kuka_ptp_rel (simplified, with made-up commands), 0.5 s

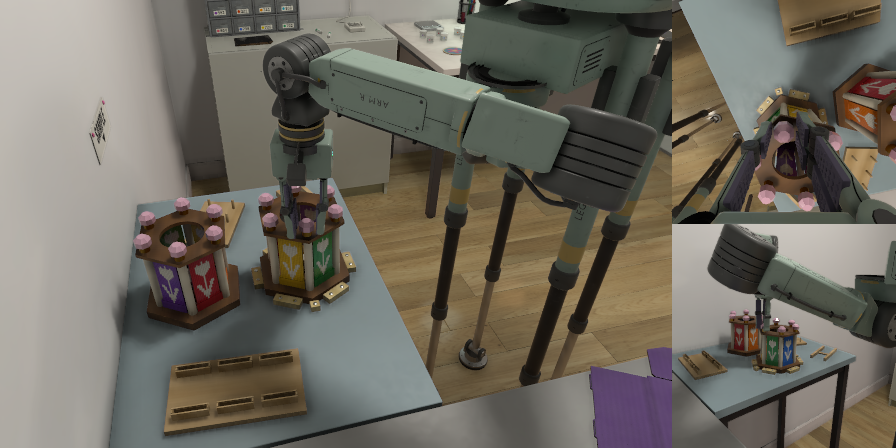R joints -52 109 71 124 64 94 -121, 578 -95 159, 0 0 -100, 71 -70 0, 31. Torso joints 617. Base. Camera 958 420 617, -53 -61 -59, -76 66 -1

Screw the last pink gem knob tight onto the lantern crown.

PTP_REL {A1 -0.22, A2 0.69, A3 0.31, A4 0.11, A5 -0.33, A6 -0.73, A7 -5.19}
GRIP(0.0)
